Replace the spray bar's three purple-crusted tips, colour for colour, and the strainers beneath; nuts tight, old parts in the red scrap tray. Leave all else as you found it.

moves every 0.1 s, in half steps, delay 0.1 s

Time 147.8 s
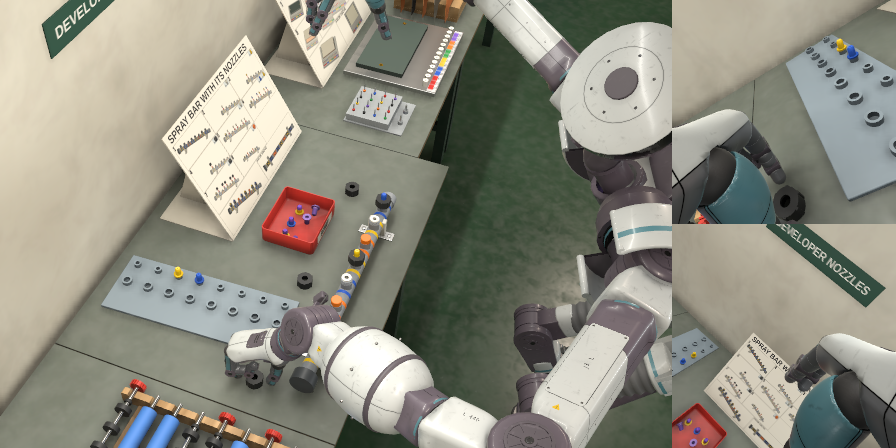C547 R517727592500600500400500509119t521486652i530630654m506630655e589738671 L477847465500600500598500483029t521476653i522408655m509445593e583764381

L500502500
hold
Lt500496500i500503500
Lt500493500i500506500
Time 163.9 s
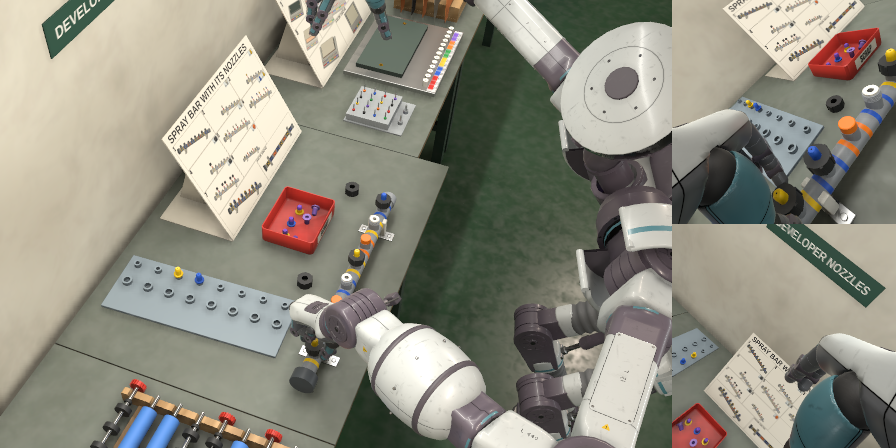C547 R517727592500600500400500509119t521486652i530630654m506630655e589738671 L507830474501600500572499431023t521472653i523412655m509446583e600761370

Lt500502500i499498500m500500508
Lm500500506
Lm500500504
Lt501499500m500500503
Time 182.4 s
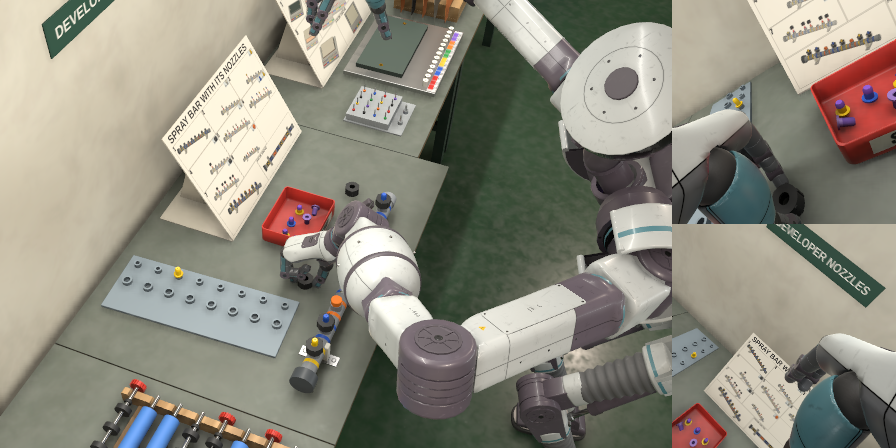C547 R517727592500600500400500509119t521486652i530630654m506630655e589738671 L500847528500600500598500483016t521468654i523417656m509445593e552757415

Lt501487497i502513496
Lt501486497m500500496
Lt501485497i502513497m500500496
Lm500500496
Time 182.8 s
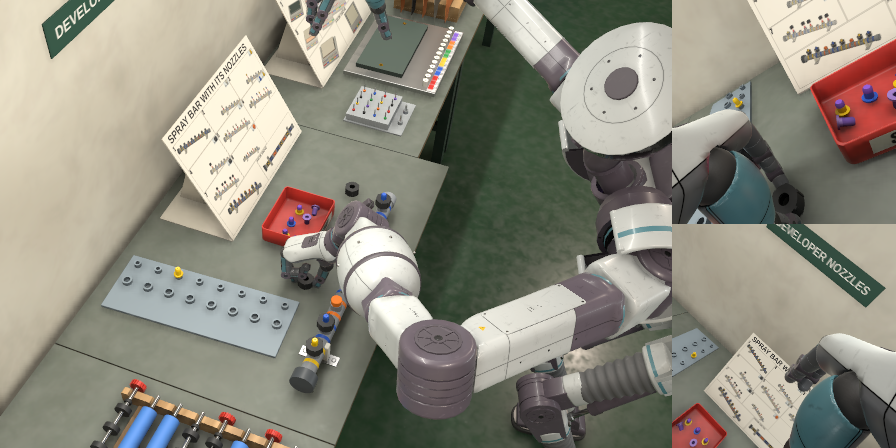C547 R517727592500600500400500509119t521486652i530630654m506630655e589738671 L500847528500600500598500483015t521468653i523419655m509445589e552757415

Lm500500496
Lm500500496
L500498500
L500488500m500500496
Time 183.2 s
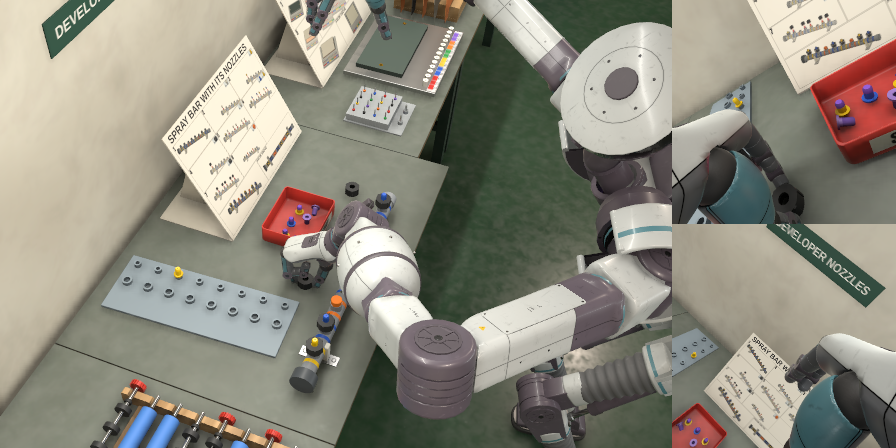C547 R517727592500600500400500509119t521486652i530630654m506630655e589738671 L500847528500600500598500483015t521467653i523419655m509445583e552757415

L500474500500498500500
L500456500500490500500
L501440502500482500500t502487496m500499498e499466510
L501422502500468500500e496454524
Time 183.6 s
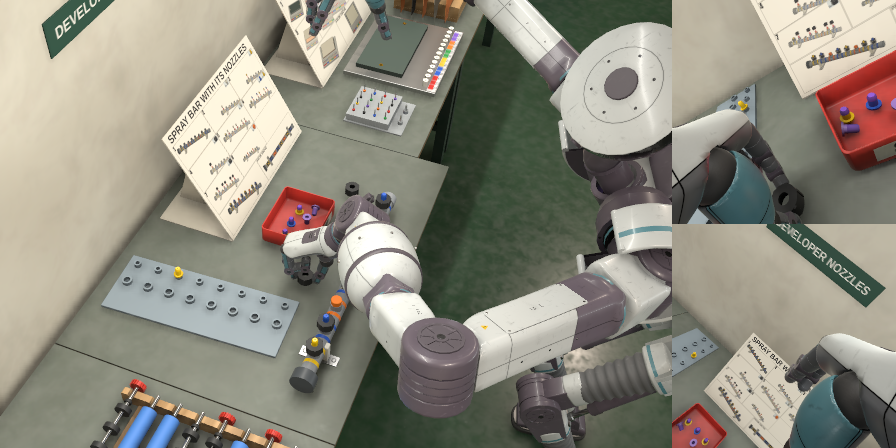C547 R517727591500600500400500509119t521486652i530630654m506630655e589738671 L500841528500600500599500487015t521467653i523418655m509445580e553753415

L503408501500458500500e494446532
L517410494499452498500e496448531
L531416482499450498500e502448525
L556446469497450499500e504460514
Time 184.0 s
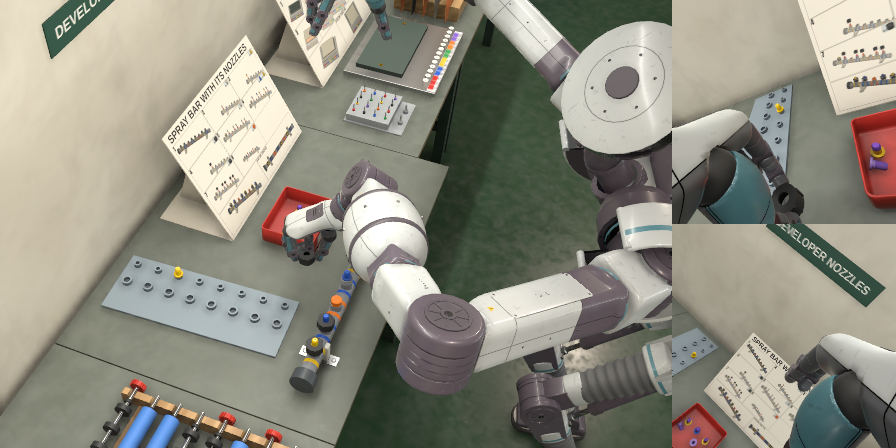C547 R517727592500600500400500509119t521486652i530630654m506630655e589738671 L502822527500600501598500518015t521467652i523418655m509444579e553742420

L574474460497450499500e504474507
L579492457499452498500e506480501
L575500457499458498500
L561502466496468498500
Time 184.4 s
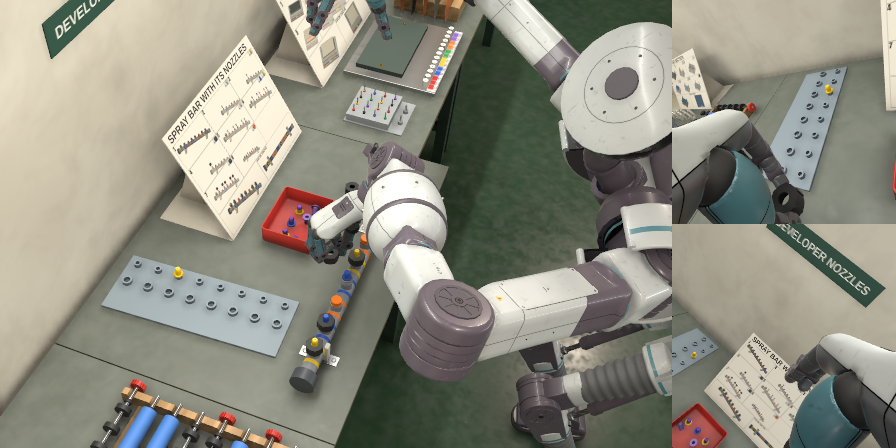C547 R517727592500600500400500509119t521486652i530630654m506630655e589738671 L517816519499600502586500551015t522467652i523418655m509444579e554738419

L548504475496480498500
L527502487498490497500
hold
L500502500
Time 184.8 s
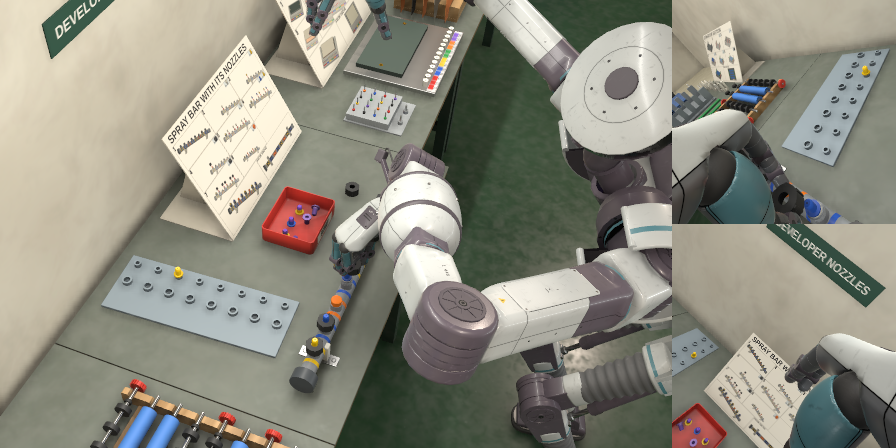C547 R517727592500600500400500509119t521486652i530630654m506630655e589738671 L525816514499600501579500562015t522467652i523418655m509444579e555738419

hold
hold
hold
L493510507
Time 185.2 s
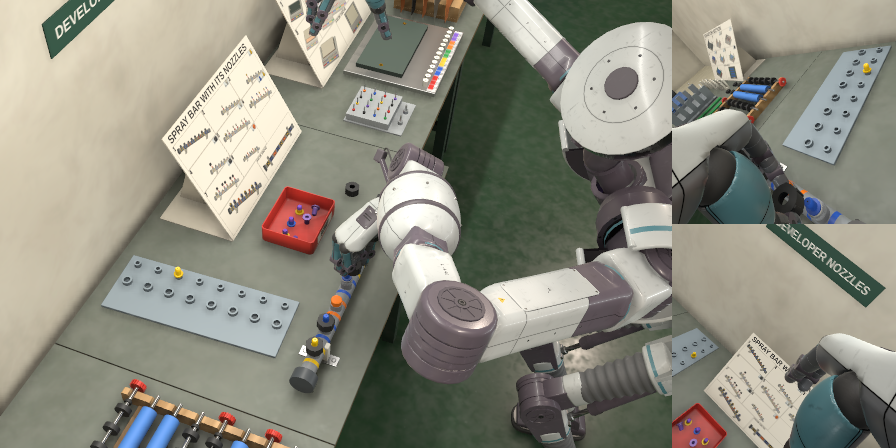C547 R517727592500600500400500509119t521486652i530630654m506630655e589738671 L525817514500600500579500562015t522467652i523418655m509444579e554738419

L485522514e487508520
L485532514e486512519
L492534510e489510516
L496532505e491514508
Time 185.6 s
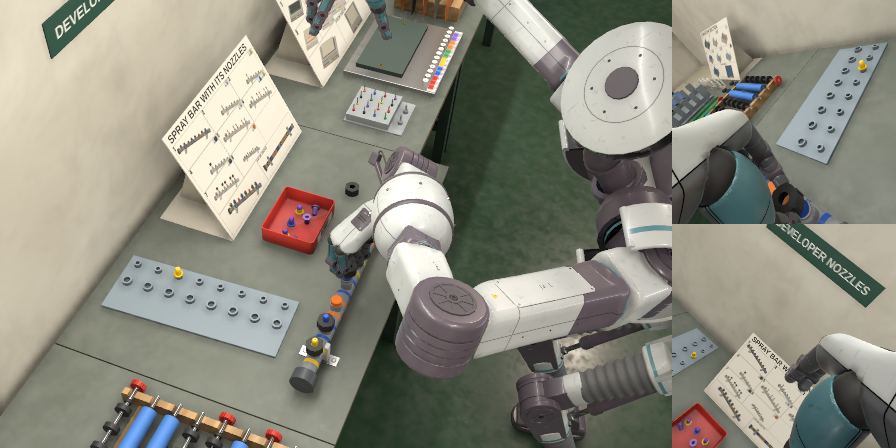C547 R517727592500600500400500509119t521486652i530630654m506630655e589738671 L523823517501600500579500562015t522467652i523418655m509444579e552740423

L498528501
L500524500
L502522499500502500500
L500512500500516500500t503487497
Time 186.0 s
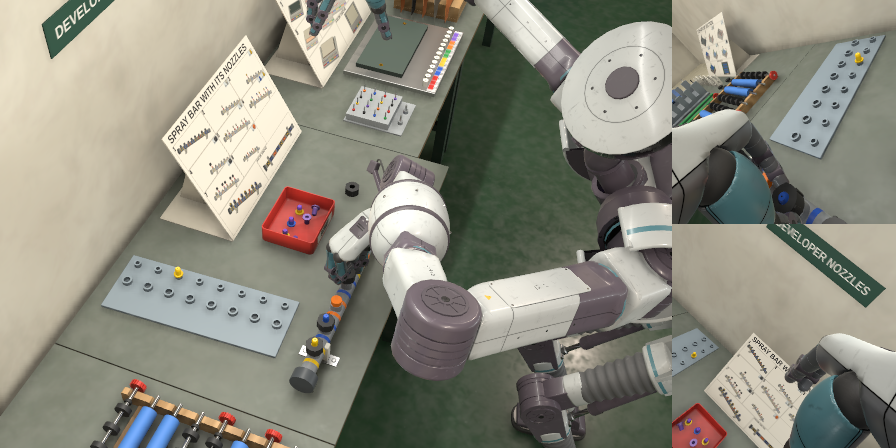C547 R517727591500600500400500509119t521486652i530630654m506630655e589738671 L523828517500600500579500562015t522467652i523418655m509444579e550743423

L500504500500530500500
L500504500500538500500e520500464
L500504500500538500500
L500504500501538502500
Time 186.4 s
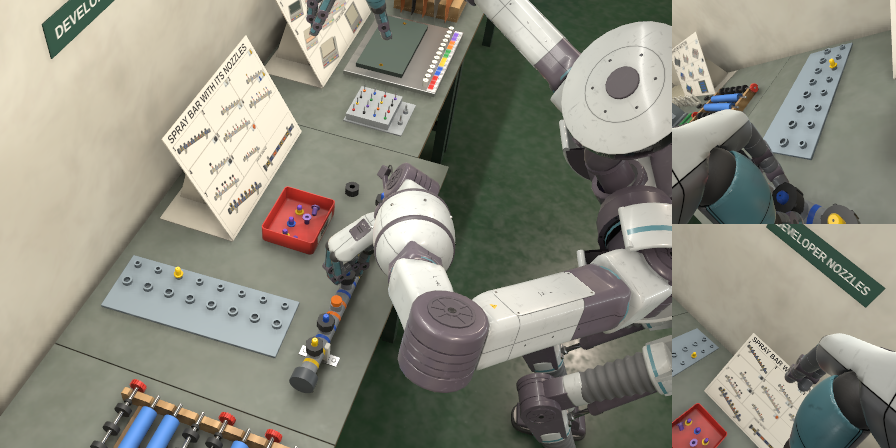C547 R517727591500600500400500509119t521486652i530630654m506630655e589738671 L523828517500600499591500541015t523467653i523418655m509444579e554743417

L500504500501538502500e525506458
L500504500502540499500t500487497i502514496
L500502500502540499500
L500502500502538499500e529504460
